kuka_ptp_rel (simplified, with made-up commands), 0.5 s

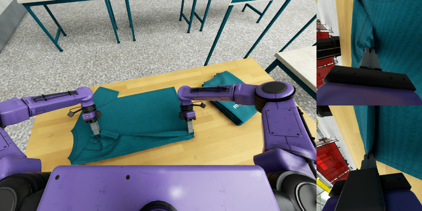R joints 85 31 58 91 -27 -110 -16, 333 -180 833, -71 -18 -68, 66 17 -73, 3. L joints 92 61 49 92 -25 -107 -22, 320 344 840, -71 -18 -68, 66 17 -73, 3. Torso joints 791. Base. Head 0 60. Camera 117 0 1490, 50 0 -87, 0 -100 0

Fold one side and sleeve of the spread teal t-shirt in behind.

R: PTP_REL {A1 0.30, A2 -2.13, A3 0.07, A4 -3.66, A5 2.16, A6 -1.66, A7 -0.79}
R: GRIP(1.8)
L: PTP_REL {A1 -0.24, A2 -0.54, A3 0.06, A4 -0.89, A5 0.32, A6 -0.11, A7 -0.37}
L: GRIP(1.0)
